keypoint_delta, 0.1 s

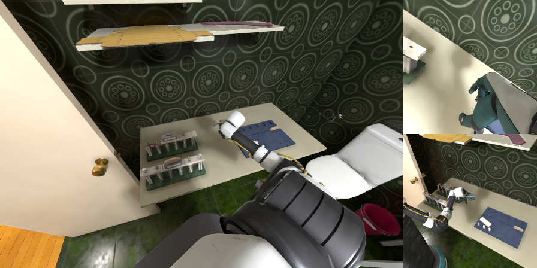R 132 616 599, 0 100 0, -15 0 99, 32, tips 15 15 124, 15 79 125, 6 44 74, -10 40 66, -21 39 60. Base. Head -38 46. Camera 764, 0 72 69, 100 0 0

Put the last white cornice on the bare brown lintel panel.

R554513503501500500504500500t500500500i500500500m500500500r500500499l500500500 B500500500
